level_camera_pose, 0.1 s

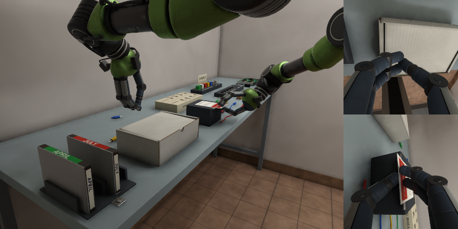R 209 237 876, -97 20 -14, -22 -97 14, 0, tips 0 -9 146, 12 6 147, -12 9 147. L -98 165 611, 18 98 13, 52 -21 83, 0, tips 0 4 145, 12 -4 146, -12 -4 146. Camera 315, 0 30 95, 100 -1 0
R552559469403520486478403514000t500500500i500500500m500500500 L476541403518598513552479583000t500500500i500500500m500500500

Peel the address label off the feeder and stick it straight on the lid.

R552559469403520485478403514000t500506496i500494496m500492496 L475541403t500498500i500502499
